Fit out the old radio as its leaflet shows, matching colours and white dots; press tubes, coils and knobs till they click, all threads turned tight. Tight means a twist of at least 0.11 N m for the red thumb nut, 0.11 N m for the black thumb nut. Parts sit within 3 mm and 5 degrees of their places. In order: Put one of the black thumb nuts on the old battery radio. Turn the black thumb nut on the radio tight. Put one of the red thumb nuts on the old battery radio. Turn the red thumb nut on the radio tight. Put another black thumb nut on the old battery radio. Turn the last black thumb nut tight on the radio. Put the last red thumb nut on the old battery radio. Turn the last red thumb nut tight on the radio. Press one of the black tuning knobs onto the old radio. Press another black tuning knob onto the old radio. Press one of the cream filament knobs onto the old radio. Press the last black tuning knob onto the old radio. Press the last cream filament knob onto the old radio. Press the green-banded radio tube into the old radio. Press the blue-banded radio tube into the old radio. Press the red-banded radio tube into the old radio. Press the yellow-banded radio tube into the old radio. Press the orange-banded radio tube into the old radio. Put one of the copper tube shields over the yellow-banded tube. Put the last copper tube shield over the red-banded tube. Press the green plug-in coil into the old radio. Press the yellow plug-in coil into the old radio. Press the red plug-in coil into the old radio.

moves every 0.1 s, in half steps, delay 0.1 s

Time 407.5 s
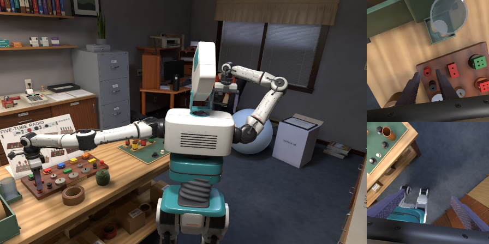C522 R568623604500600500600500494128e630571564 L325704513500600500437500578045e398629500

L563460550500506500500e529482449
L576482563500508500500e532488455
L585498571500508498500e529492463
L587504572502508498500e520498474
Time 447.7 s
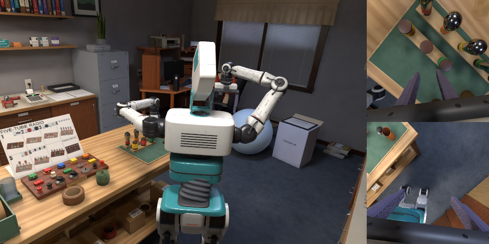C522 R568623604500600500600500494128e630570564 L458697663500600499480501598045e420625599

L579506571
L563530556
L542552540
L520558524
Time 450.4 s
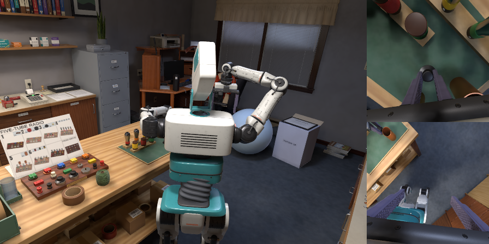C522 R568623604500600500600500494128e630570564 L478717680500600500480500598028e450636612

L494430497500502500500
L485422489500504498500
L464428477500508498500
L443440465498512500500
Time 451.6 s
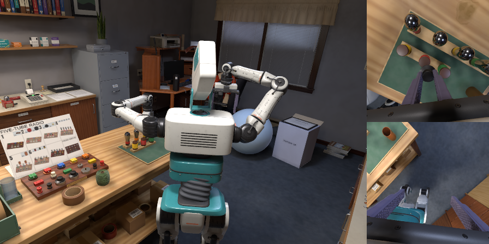C522 R568623604500600500600500494128e630570564 L442690658500600501506499600028e410623590

L413484448498518500500
L415484450500518500500
L419486451500516500500
L426488455498516500500
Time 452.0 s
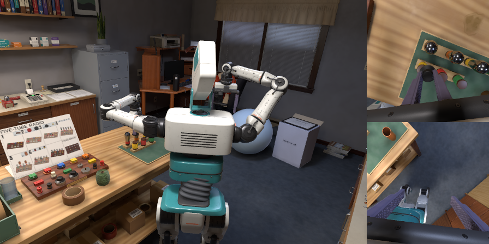C522 R568623604500600500600500494128e630570564 L423687647500600501520499598028e399623575

L440490463498512500500
L460492476498508502500
L479496488
hold
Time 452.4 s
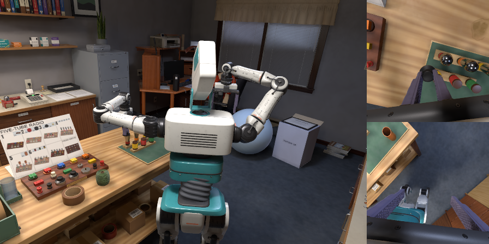C522 R568623604500600500600500494128e630570564 L409685639500600500529500596028e394623565

hold
hold
B500500503
B500500513
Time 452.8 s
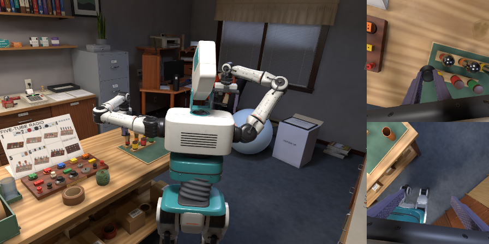C522 R568623604500600500600500494128e630570564 L408684638500600500529500596028e394623565

B500500527
R498500500 L498500498 B500500542
L498500496 B500500553
R498500500 B500500562
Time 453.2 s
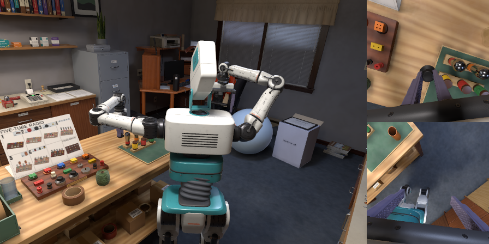C522 R562623607500600500600500502128e626570572 L400684629499600500522500598028e391623555

R498500500 L498500498 B500500568
B500500571
B500500571
B500500569
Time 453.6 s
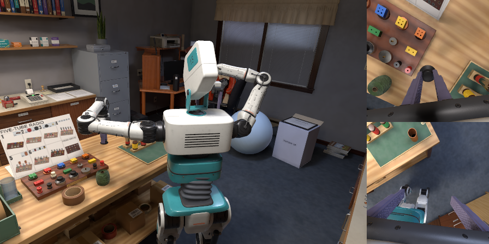C522 R543623613500600500597500522128e614570592 L380684600500600500501500600028e387623526

B500500563
B500500553
L502500502 B500500541
B500500529
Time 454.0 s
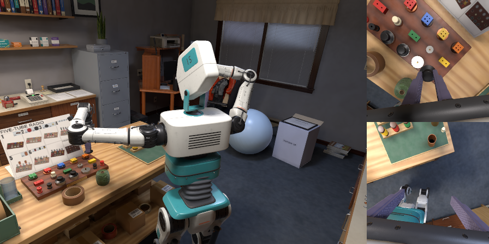C522 R525623614500600500591500541128e598570607 L367685571500600500482500598028e389623499

R502500500 B500500515
R504500500 L500500504
hold
hold
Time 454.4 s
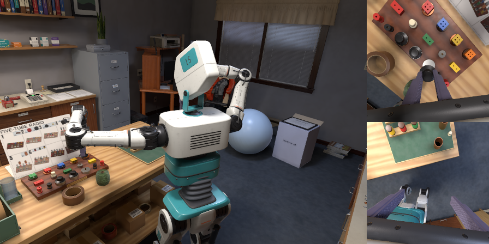C522 R520623614500600500589500546128e594570611 L365685562500600500477500597028e390623492

hold
L500504500
L500524500
L502546500
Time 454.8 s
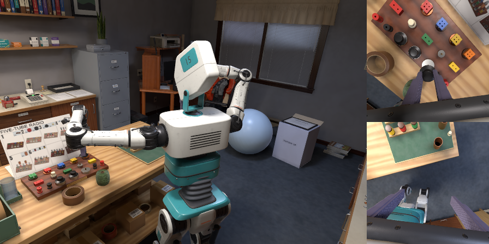C522 R520623614500600500589500546128e594570611 L365685563500600500477500597028e390623492

L500560500
L500562500
L500556500
L500544500
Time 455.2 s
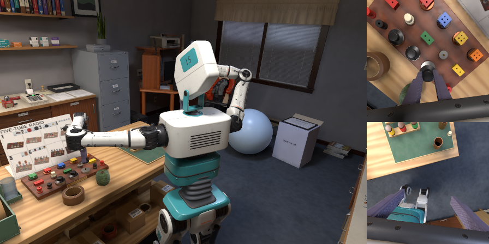C522 R520623614500600500589500546128e594570611 L365697563500600499477501597028e390625492

L500524500
hold
hold
hold
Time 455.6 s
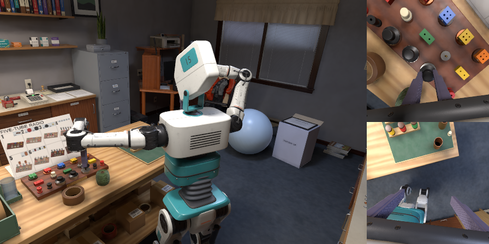C522 R520623614500600500589500546128e594570611 L365703563500600500477500597028e390627492

hold
L500508502
L500516502502500500500
L500516500
L500514500
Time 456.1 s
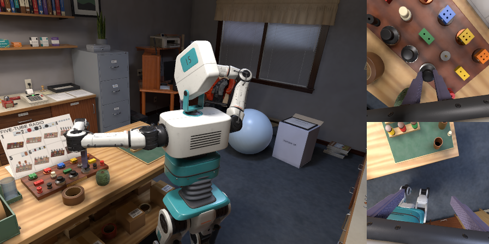C522 R520623614500600500589500546128e594570611 L365705563500600500477500597028e390627493

L502512500
L502510500
L500506500
hold
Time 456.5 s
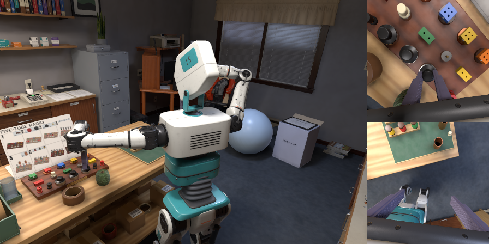C522 R520623614500600500589500546128e594570611 L366707563500600500477499597028e390628493

hold
L500508500
L500518500
L500524500
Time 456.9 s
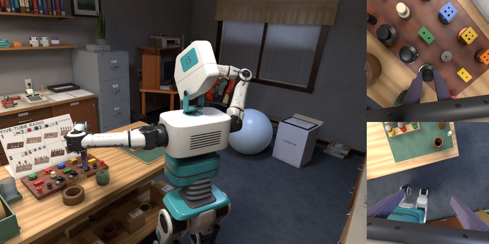C522 R520623614500600500589500546128e594570611 L366708563500600501477499597028e390628493

L500530500
L500532498
L500528500
L500520500
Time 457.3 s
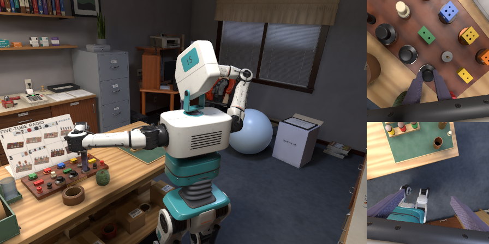C522 R521623614499600500589500546128e594570611 L365709563499600501476499597028e390628493

L500512500
L500510500
L500508500
hold
